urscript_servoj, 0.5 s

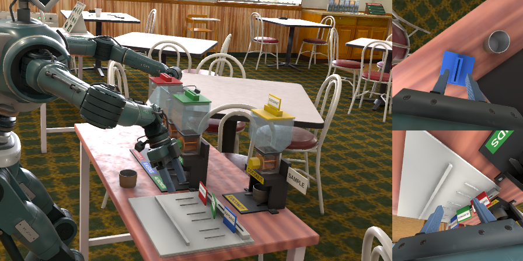R joints 83 73 -107 124 47 -77 -75, 409 -368 78, 33 -32 -89, 69 72 0, 70. L joints 84 24 -100 62 -86 61 -10, 618 131 74, 18 -19 -97, -74 -67 -1, 39. Torso joints 354. Base. Camera -74 -1553 667, 39 87 -31, 92 -38 8
servoj([1.4491, 1.2776, -1.8631, 2.1699, 0.8134, -1.3519, -1.3010]) # right
rq_move(94) # right
servoj([1.4695, 0.4140, -1.7532, 1.0814, -1.5083, 1.0706, -0.1724]) # left
rq_move(165) # left
set_torso([0.354])
set_base([0.000, 0.000, 0.0000])

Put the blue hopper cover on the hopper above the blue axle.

servoj([1.4952, 1.3441, -1.7678, 1.9181, 1.1748, -1.3559, -1.3989]) # right
set_base([0.000, 0.000, 0.0001])
